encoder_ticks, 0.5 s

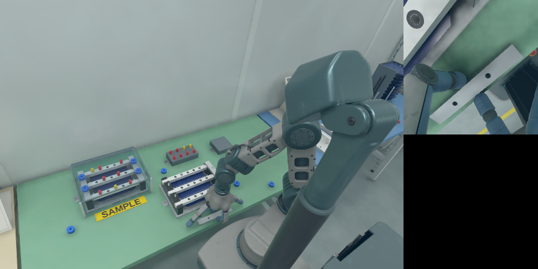R joints 77 -124 11 140 0 29 -130, 272 23 17, 0 0 -100, -100 6 0, 22, tips 0 -22 156, 121 0 141, 0 20 155, -122 0 140. Torso joints 550. Base. Camera -150 453 921, 62 -45 -64, -52 -85 10
2925,640,2172,3645,2048,2374,566,22,0,-22,156,121,0,141,0,20,155,-122,0,140,550,0,0,2048

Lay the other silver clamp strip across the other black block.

2924,640,2173,3646,2048,2370,567,12,0,-20,158,124,0,138,0,20,158,-124,0,138,550,0,0,2048
